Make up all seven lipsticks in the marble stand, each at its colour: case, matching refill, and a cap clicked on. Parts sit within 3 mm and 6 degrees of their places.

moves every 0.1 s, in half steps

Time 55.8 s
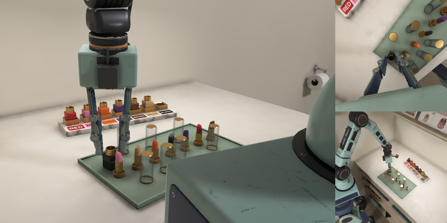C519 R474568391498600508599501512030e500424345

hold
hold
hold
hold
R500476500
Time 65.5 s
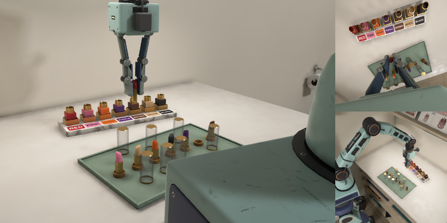C519 R481551431500600500585500553014e510434364

R397510529
R395512529
R397514529
R399516529
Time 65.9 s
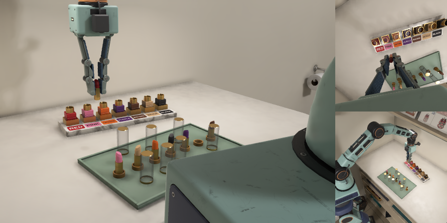C519 R459553437500600499585500552014e498448369

R415518525
R434518518
R460514511
R480510507
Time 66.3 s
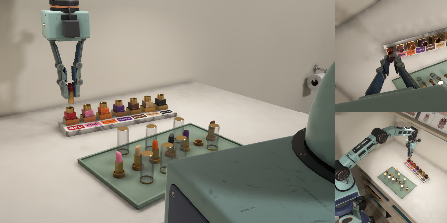C519 R441557441500600499585500552014e491464373

R494506504
hold
R500500500500500502500
hold
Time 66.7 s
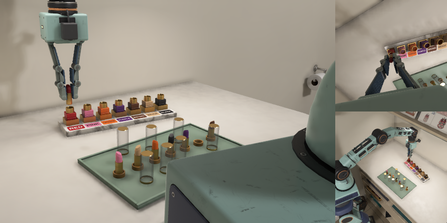C519 R440558441500600500585500552014e491465373

hold
hold
R500504502
R500508502
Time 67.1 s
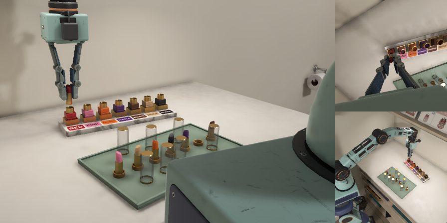C519 R440558442499600500585501552014e491465373

R500512500
R500514500
R500516500
R500516500
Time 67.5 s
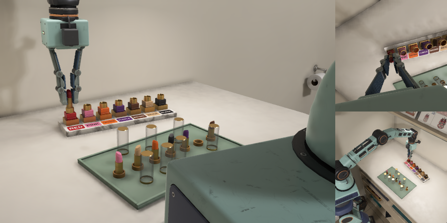C519 R440562442499600500585501552014e490466374

R500512500
R500508498
R500504500
R500502500
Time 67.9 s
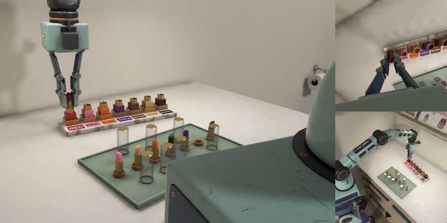C519 R440563442499600500585501552014e490467374

hold
hold
R500500500500500500507
hold
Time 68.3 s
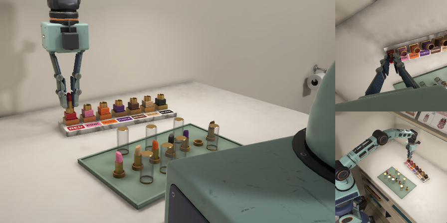C519 R440563442499600500585501552017e490467374

hold
hold
R500496500
R500474500
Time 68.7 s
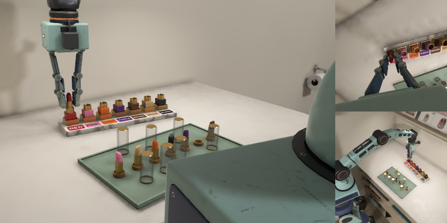C519 R440563442499600500585501552021e490467374

R502452498
R511438482
R523438463
R538458439e519400449
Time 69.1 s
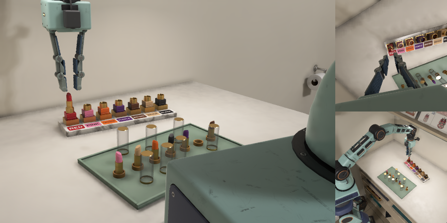C519 R444550436499600500585501553021e493455370

R552486420
R557500412
R559504410
R559508408
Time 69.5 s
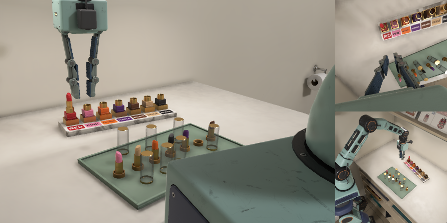C519 R455550420499600501585501552021e499434358

R557512408
R557514410
R557516412
R557520412
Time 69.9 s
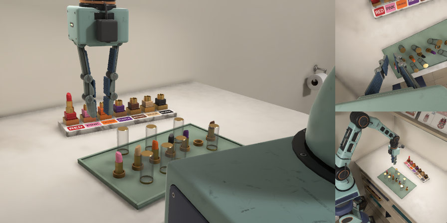C519 R469553398499600501585501553021e506423347

R554522416
R544526431
R533526449
R519522471
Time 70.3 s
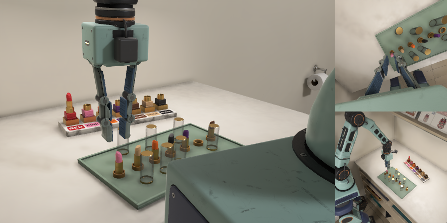C519 R478558384499600500585501553021e510418342

R510516488
hold
hold
R500500500
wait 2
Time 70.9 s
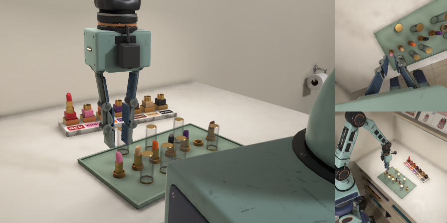C519 R479560383499600500585501553021e509418342

hold
R500510500
R500524500
R500542502
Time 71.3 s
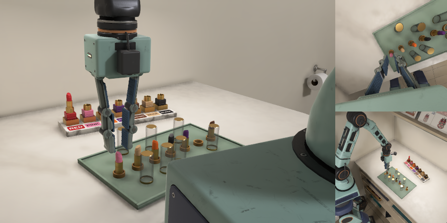C519 R478564383499600500585501553021e508420344

R500552500
R500544500
R498530500
R500516500
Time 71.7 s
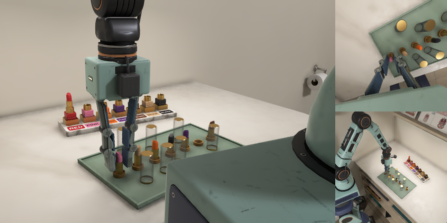C519 R478572383499600500585501553021e504425349

R500508500
hold
hold
R500500500500500500491
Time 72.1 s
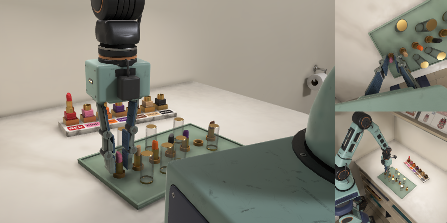C519 R478573383499600500585501553021e504425350

hold
hold
hold
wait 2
R498478504
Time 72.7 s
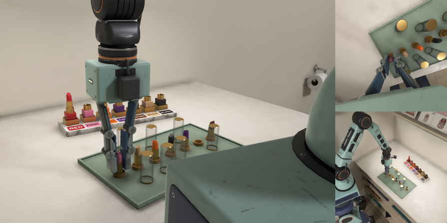C519 R478573383499600500585501553014e504425350

R494456512
R483448539
R472452563
R464460581
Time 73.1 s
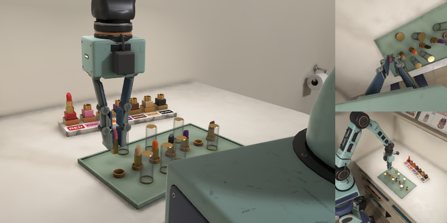C519 R475563391499600500585501553014e506423348

R463470587
R463478587
R463482587
R463484589
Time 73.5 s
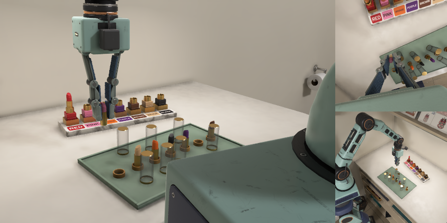C519 R466557410500600499585501553014e503429355

R461486587
R461490589
R461494589
R461498589
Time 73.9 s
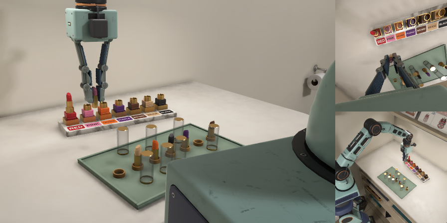C519 R458555430500600499585501553014e499442365

R461502587
R466510575
R474514557
R483514535
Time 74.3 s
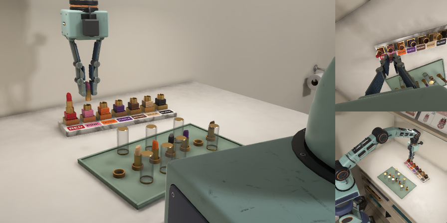C519 R451556445500600499585501553014e496460375

R492510516
R496506506
hold
hold
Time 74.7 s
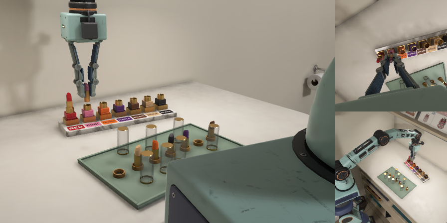C519 R450558448499600499585501552014e495464376

R500500500502500500500
hold
hold
hold
R500502500
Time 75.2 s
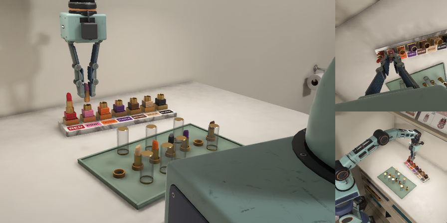C519 R450558448499600500585500552014e495463376

R500506498
R500514498
R500516500
R500518500
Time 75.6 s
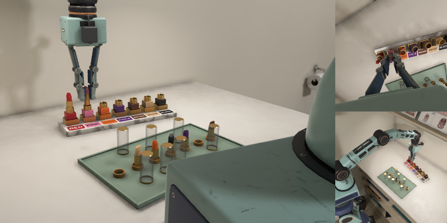C519 R450560447500600500585500552014e495464376

R500516500
R500514500
R500508500
hold
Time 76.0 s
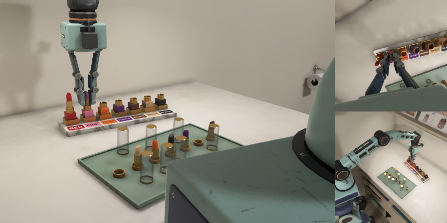C519 R450563447499600500585500552014e495466377

hold
R500500500500500500507
hold
hold
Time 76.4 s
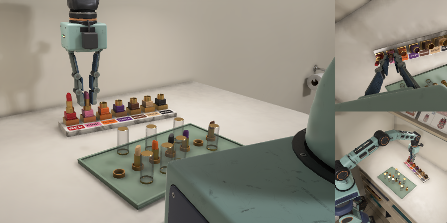C519 R450563447499600500585500552021e495465377

hold
R500488500
R500464500
R508442494
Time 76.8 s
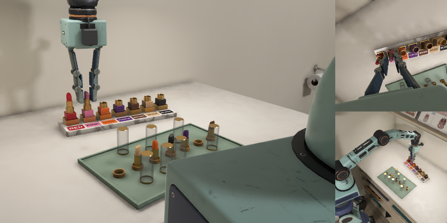C519 R450560447499600500585500552021e495464376

R519428479500498500500
R537436461
R554460440500496500500
R566488428e531408449
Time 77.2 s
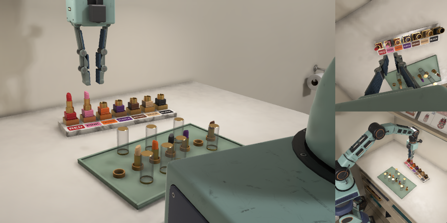C519 R458547439499600501584500554021e500445369

R568502424498496500500e529422451
R568510424498496498500e531436457
R568514424498496498500e533446461
R568518424498496498500
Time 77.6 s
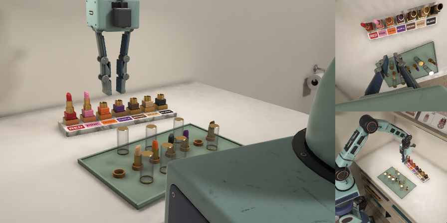C519 R472549423499600501582500557021e508429358

R568522424
R566526426498496498500
R564530428
R558530434498496500500
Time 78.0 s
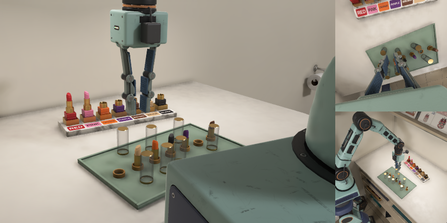C519 R487555407499600501581500559021e514421351

R547528449
R533524465
R517518481
R508510492
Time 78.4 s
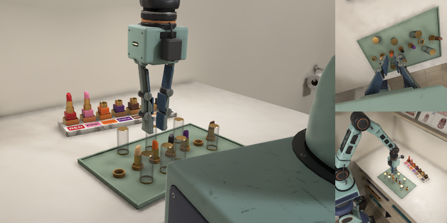C519 R495560399499600501580501560021e517419350

hold
hold
hold
hold
hold
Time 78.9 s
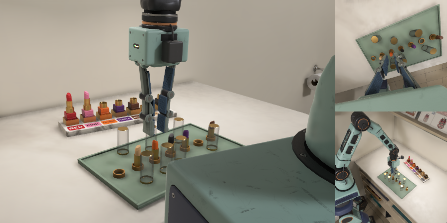C519 R495560398499600500580501560021e517420350

R500510500
R500524500
R500542500
R498550500
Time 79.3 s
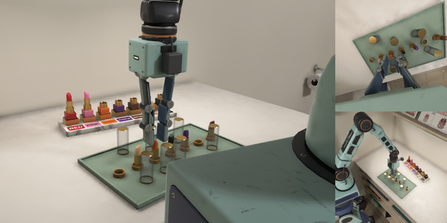C519 R495567398499600500580501560021e516422354

R500544500
R500532500
R500516500
R500506500
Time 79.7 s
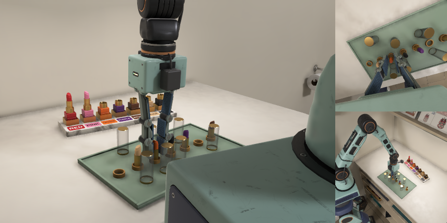C519 R495573398499600500580501560021e513426358

hold
hold
R500500500500500500491
hold
hold
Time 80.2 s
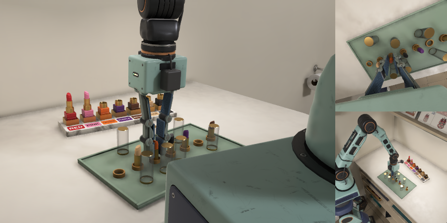C519 R495573398499600500580501560014e513426358

hold
hold
hold
R500478500
R498452502
